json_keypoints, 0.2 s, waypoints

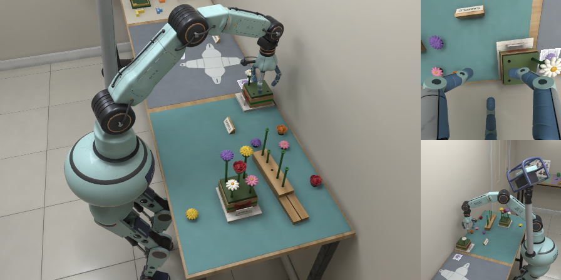R 515 299 1017, -1 0 -100, 34 94 -1, 72, tips 0 -44 146, 38 22 146, -38 22 146. Base. Camera 316 -913 1944, -1 69 -72, 100 1 -1
{"arm": {"points": [516.1, 299.5, 1137.0, 499.4, 255.7, 1017.4, 530.8, 342.2, 1016.7], "thumb": [0.0, -44.1, 146.3], "index": [37.9, 21.8, 146.3], "middle": [-38.3, 22.1, 146.4]}, "base": [0.0, 0.0, 0.000]}

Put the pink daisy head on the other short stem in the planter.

{"arm": {"points": [549.7, 214.6, 1094.2, 534.3, 171.3, 974.1, 565.8, 258.0, 974.3], "thumb": [0.0, -43.7, 146.3], "index": [37.8, 22.3, 146.3], "middle": [-38.6, 22.3, 146.4]}, "base": [0.8, -0.5, 0.000]}
